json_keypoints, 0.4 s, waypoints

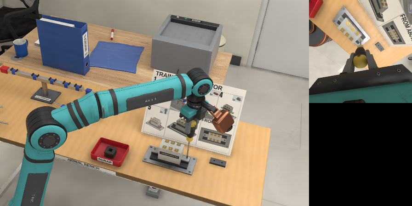R 561 -500 215, 0 0 -100, 92 -39 0, 31. Camera -531 -771 1230, 72 29 -63, 41 -91 6
{"arm": {"points": [561.2, -499.5, 335.0, 537.2, -489.8, 215.1, 584.0, -509.8, 214.9]}}

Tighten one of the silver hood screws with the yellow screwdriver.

{"arm": {"points": [558.2, -499.9, 335.5, 542.3, -513.2, 215.5, 574.7, -487.0, 215.5]}}
